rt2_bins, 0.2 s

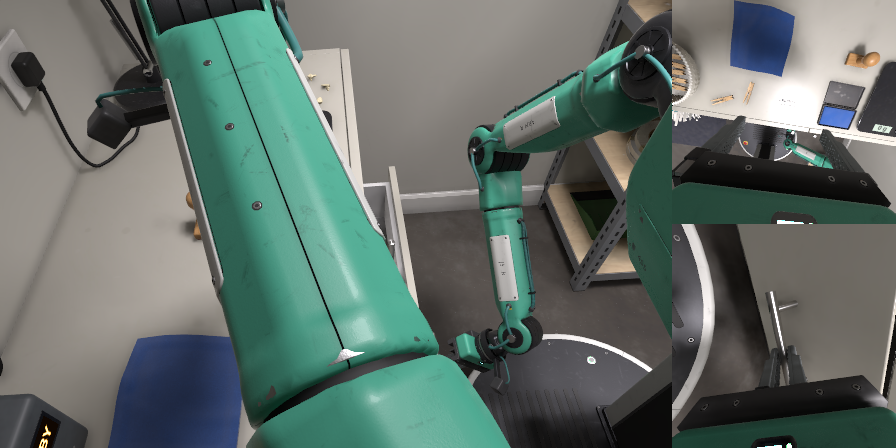R 306 -170 71, 69 1 -72, 72 0 69, 12. L 574 -60 758, 0 0 -100, 0 -100 0, 110. Camera 496 239 1117, 2 -63 -78, -100 4 -6

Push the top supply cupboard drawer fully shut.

0 160 128 128 128 128 128 255 128 128 128 128 128 128 0
